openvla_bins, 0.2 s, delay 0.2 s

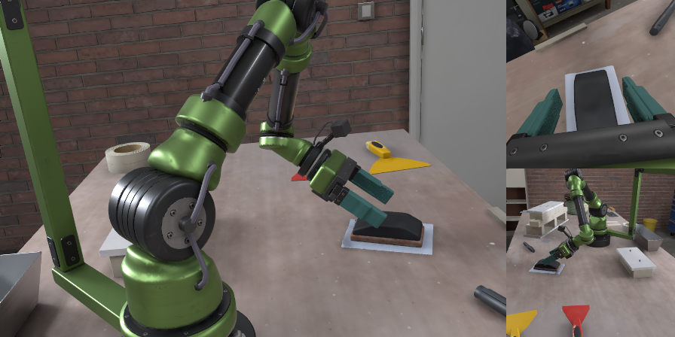R 221 65 856, 82 56 -12, -37 35 -86, 87. Camera 424, -10 -94 -33

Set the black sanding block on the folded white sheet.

110 107 127 128 128 128 245
